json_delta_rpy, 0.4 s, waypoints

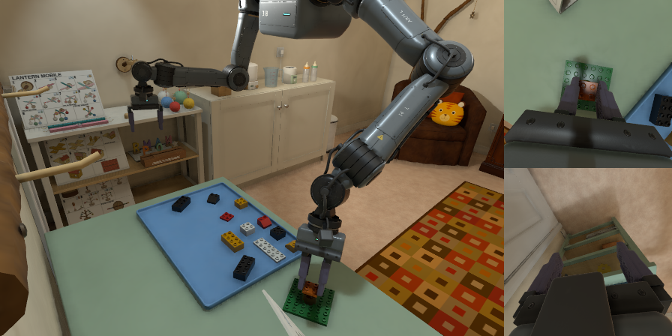R 497 -247 943, 5 5 -100, -100 2 -5, 94. L 322 592 833, 29 25 -92, 64 -77 0, 31. Base. Camera 670 964 1357, -42 -79 -45, -89 45 2

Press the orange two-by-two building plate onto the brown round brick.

{"right": {"position": {"x": 0.0, "y": 0.1, "z": 0.0}}, "left": {"position": {"x": -1.0, "y": 1.0, "z": -1.2}, "rotation": {"roll": -0.5, "pitch": -2.5, "yaw": 0.0}, "grip": 0.18}, "base": {"forward": 0.0, "left": 0.2, "turn_left": 0.0}}
